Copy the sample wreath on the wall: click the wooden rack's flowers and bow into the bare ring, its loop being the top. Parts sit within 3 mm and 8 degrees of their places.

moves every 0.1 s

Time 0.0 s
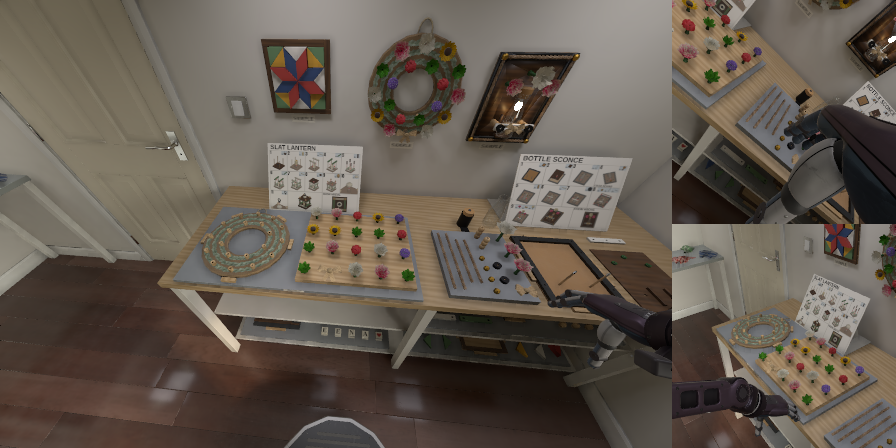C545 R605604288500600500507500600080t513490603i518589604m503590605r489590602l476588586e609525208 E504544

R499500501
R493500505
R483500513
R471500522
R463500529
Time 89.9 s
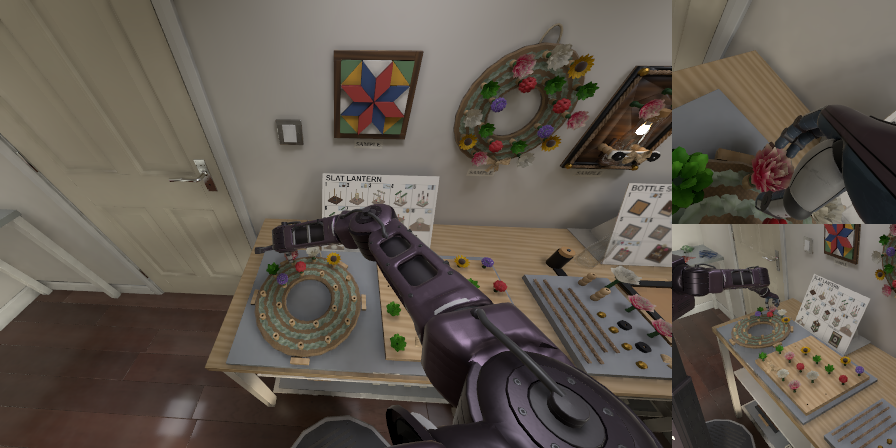C545 R463654371500600500491500600044t512510604i521566605m505566605r491536547l482535543e520578322 E474544

hold
Rt502528494
R500501499t501514499i499494500m500494499
R500502499t500499500i500501500m500501500
Rt500498500i500502500m500502500
Rt500496500i500504500m500504500
R500495498t500492500i500509500m500509500r500499502l500500501
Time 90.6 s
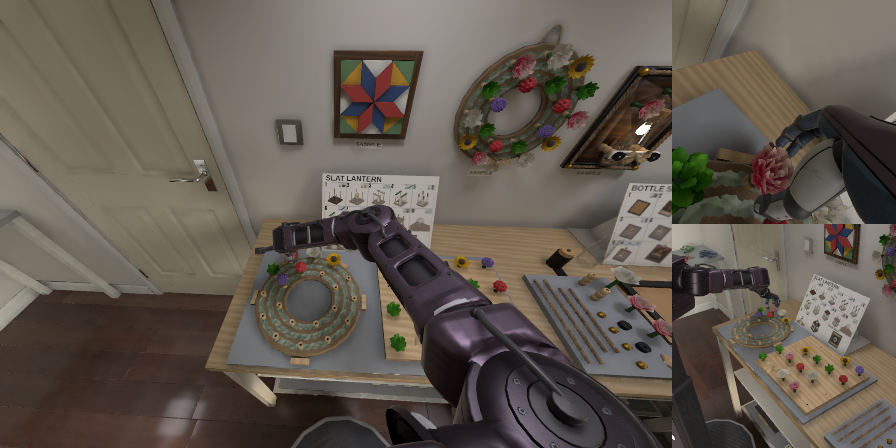C545 R463655371500600500491500600050t512507604i520569605m505569605r491536547l482535543e520579322 E474544

R500490499t500494500i500507500r500498503l501498503
R503481501500499500500t500497500m500504500r500499505l500498504
R507476504500498500500t500501500i499500500l500499502
R517475511501495500500r500500502l500500501e522481508
R527481517501492499500r500500502l501500501e527483507
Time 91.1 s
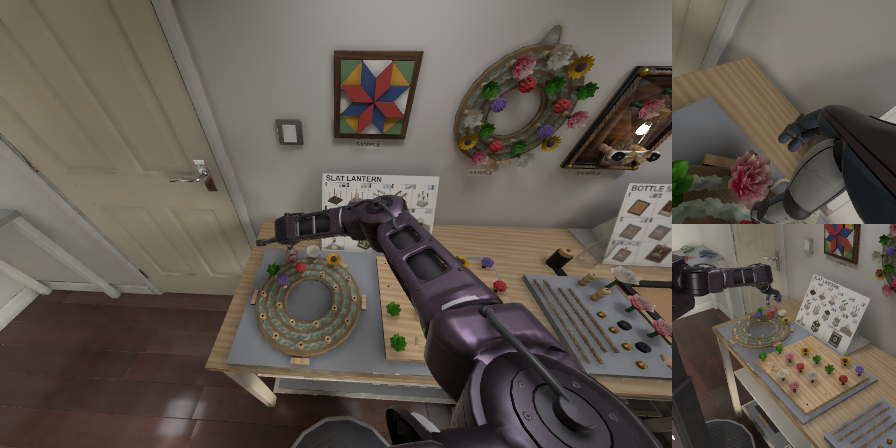C545 R466647373500600500488500599061t512502605i520576605m505576605r491534552l482533547e525573324 E474544

R538488522501489499500e533487506
R544495524501487499500r500500502l500500501
R550498524501484499500l500500501
R554499523501483498500l500500501
R557499519502482498500r500500501l500500501
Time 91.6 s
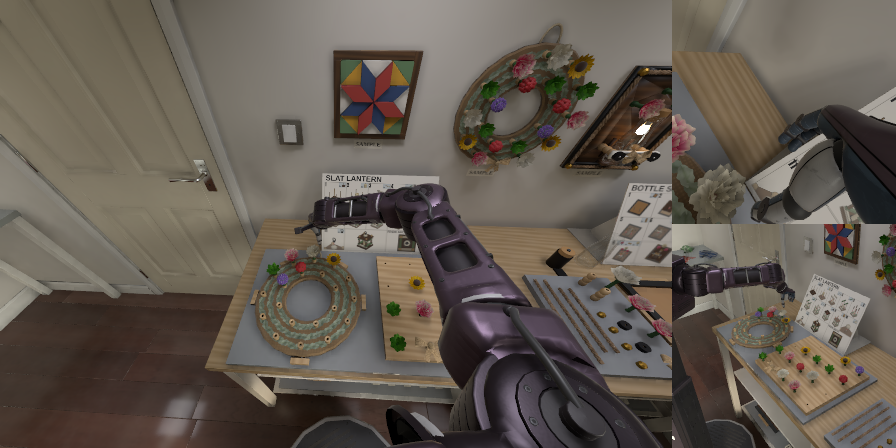C545 R487644384502600502466499594061t512502605i520576605m505576605r491534554l482533548e542569325 E474544

R559499515502481498500l500500501e539492495
R559499510502480498500e536489494
R559499505502480498500l501500501e537494491
R557499497502480498500
R558500491501479498500
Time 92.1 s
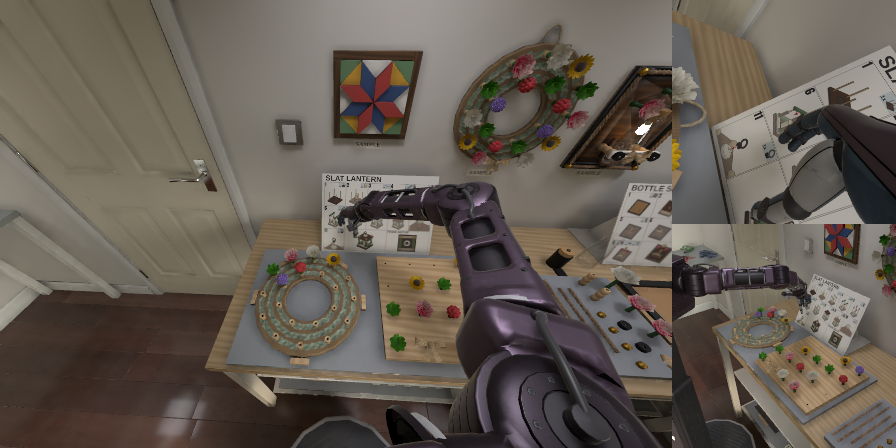C545 R515644389504600506438498579061t512502605i520576605m505576605r491534555l482533550e561566322 E474544

R556499484501479498500
R554499478502479498500
R551499471502479498500
R549499466502479498500
R546499460501479499500
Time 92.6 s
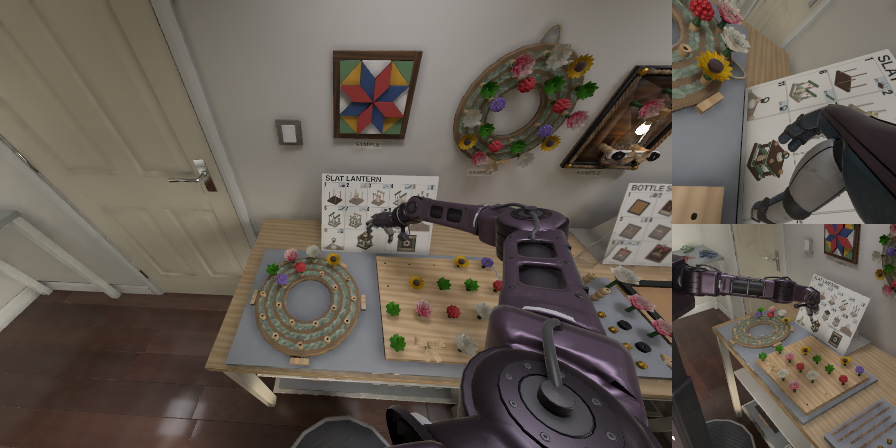C545 R540644379504599510416498554061t512502605i520576605m505576605r491534555l482533550e581570310 E474544

R544499456501480499500
R539500454501482498500
R535500454501483498500
R529502457500485498500
R524504461500487499500
